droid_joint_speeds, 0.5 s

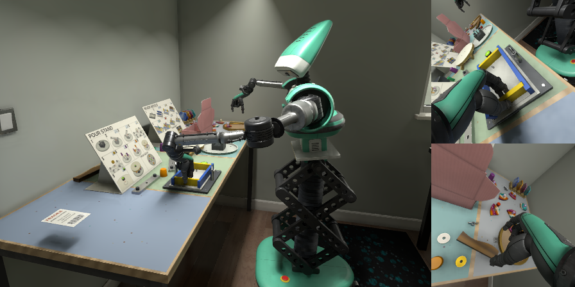R joints 94 110 -82 105 75 -61 29, 406 -606 174, -1 0 -100, 86 -50 -1, 48, tips 15 3 126, 15 88 126, 6 44 74, -10 40 66, -21 39 60. L joints 83 54 -84 62 124 -83 -98, 540 311 46, 1 -3 -100, 18 98 -2, 10, tips 16 -33 125, 24 -59 126, 6 -58 126, -10 -43 56, -22 -42 51. Torso joints 241. Base. Camera 242 1416 546, 15 -95 -29, -99 -16 0

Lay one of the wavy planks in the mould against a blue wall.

[-0.08, -0.03, -0.14, -0.03, -0.05, 0.18, 0.05, 0.64, 0.000, 0.011, 0.000, 0.000, -0.016, -0.002, 0.000, 0.000, 0.000, 0.000, 0.000, 0.000, 0.000, 0.000, 0.000, 0.14, 0.15, -0.01, 0.17, 0.03, -0.03, 0.19, 0.75, -0.002, 0.012, -0.002, 0.000, -0.010, 0.000, 0.000, -0.014, 0.000, 0.000, 0.005, 0.017, 0.000, 0.004, 0.013, 0.000, 0.000, 0.000, 0.000]
